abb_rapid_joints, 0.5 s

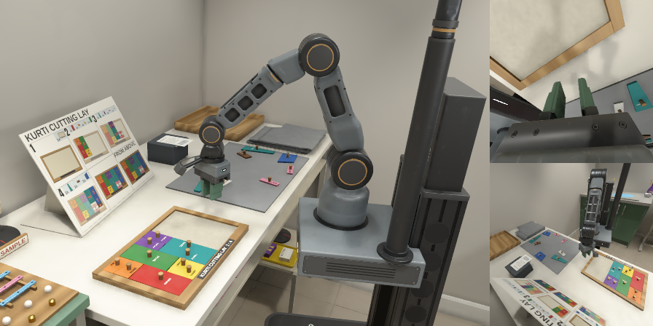R joints -4 16 121 0 44 132, 436 25 75, -1 1 -100, 78 -63 -1, 25. Torso joints 424. Base. Camera 255 1140 651, 7 -92 -39, -99 -10 5
MoveAbsJ [-3.6,15.5,120.5,0.5,44.3,132.3], vmax, fine, tool0;
g_MoveTo 25.0;
Set_torso [424.4];
Set_base [0.0,0.0,0.0];

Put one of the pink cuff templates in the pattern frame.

MoveAbsJ [18.5,5.9,134.3,0.0,40.3,112.3], vmax, fine, tool0;
